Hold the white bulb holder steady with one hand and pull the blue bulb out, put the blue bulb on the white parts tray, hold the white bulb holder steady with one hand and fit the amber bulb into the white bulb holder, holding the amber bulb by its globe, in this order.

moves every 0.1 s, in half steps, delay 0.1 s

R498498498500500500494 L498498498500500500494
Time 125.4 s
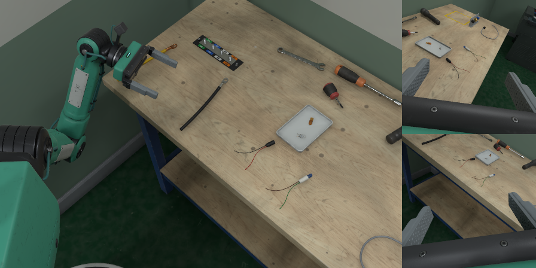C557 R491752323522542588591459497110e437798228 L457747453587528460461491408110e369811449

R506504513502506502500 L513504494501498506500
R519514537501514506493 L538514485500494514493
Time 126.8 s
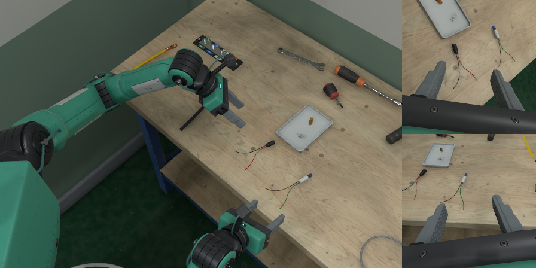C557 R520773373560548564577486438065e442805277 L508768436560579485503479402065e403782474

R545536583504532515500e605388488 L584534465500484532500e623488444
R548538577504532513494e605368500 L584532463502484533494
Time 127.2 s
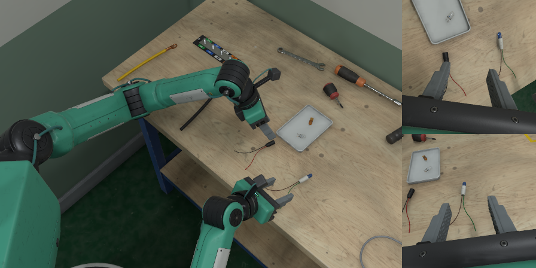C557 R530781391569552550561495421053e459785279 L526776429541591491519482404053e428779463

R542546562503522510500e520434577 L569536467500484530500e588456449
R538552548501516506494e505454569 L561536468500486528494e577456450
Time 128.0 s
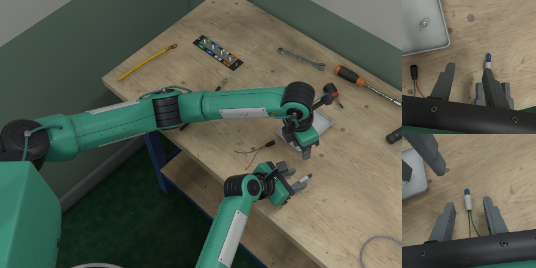C557 R542798405572556540548500412040e465767297 L546788420513599495538490408040e454767445

hold
hold
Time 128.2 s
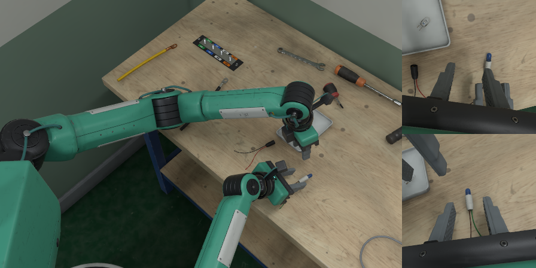C557 R542798406572556540548500412040e465767297 L545788420512599495538490408040e454767445

hold
R497496495 L497494495
hold
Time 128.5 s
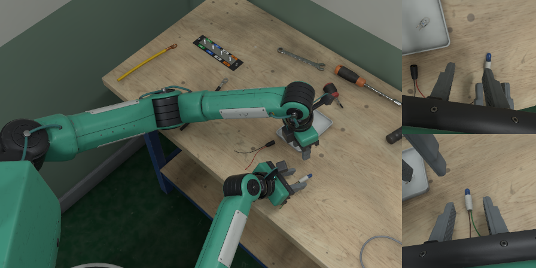C557 R542798405572557540548500412040e465767297 L546788420512599495538490408040e454767445

hold
R498496498
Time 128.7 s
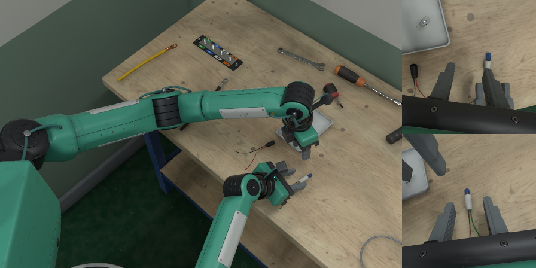C557 R542798405572557540548500412040e465767297 L545788420512599495538490408040e454767445

hold
R500500500500500500495 L501500496500500502497
R509512507500498500500e500486518 L514510490501496508500
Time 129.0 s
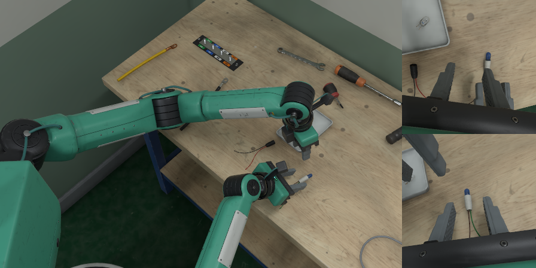C557 R542798405572557540548500412040e465767297 L545788420512599495538490408040e454767445

R518522515500498500495e498476530 L526520483500492514497
R520524515e497470534 L535530477500490518500
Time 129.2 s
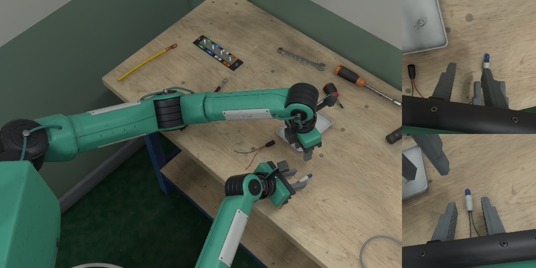C557 R544800406572557540549500413030e465766298 L548789419509599495540492409034e456766443

R515522510500498500496e498476530 L535532477502488518497
R507514505e499482522 L527534477502490518500
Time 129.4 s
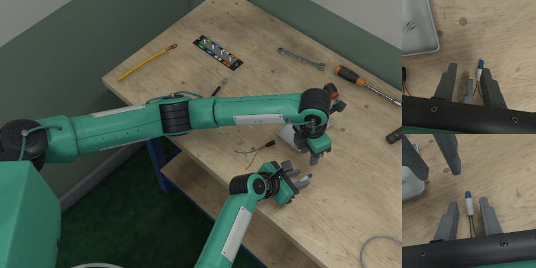C557 R546803408572557541549500413026e465763301 L552793417502600494544494410031e460763437

R504508501500500500495e496490516 L515532480502492514497
R500502500e496494514 L500530484501494510500
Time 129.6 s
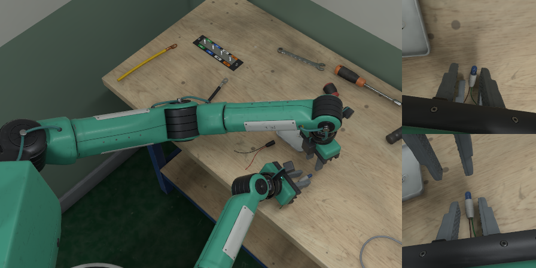C557 R547805409571557541550500413021e465761303 L555797414495600495547498412028e465760430

L489526490501494506500
L489514494
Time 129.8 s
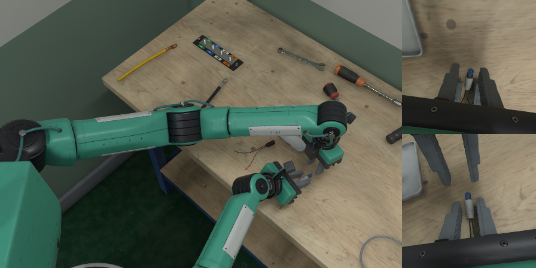C557 R547805409572557541550500413021e465760304 L555800413492600495549500413028e467759426

hold
L496496497
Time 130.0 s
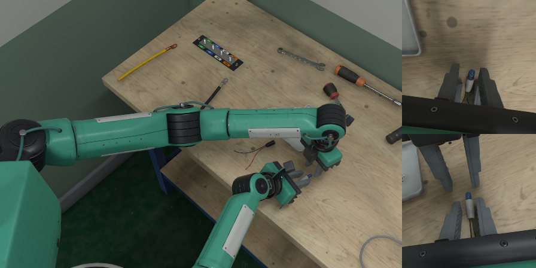C557 R547805409572557541550500413021e465760304 L554801413491599495550500413028e467760426

R499498496500500500479
hold
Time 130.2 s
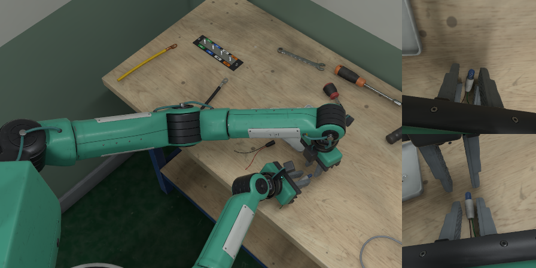C557 R547805409572557541550500413021e465760304 L554801413491599495550500413028e466760426

hold
hold
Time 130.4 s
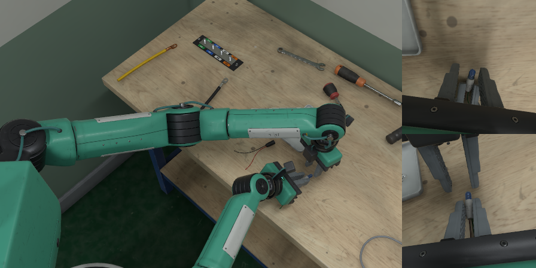C557 R547805409572557541550500413011e465760304 L554801413491599495550500413028e466760426

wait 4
R496496499
hold
hold
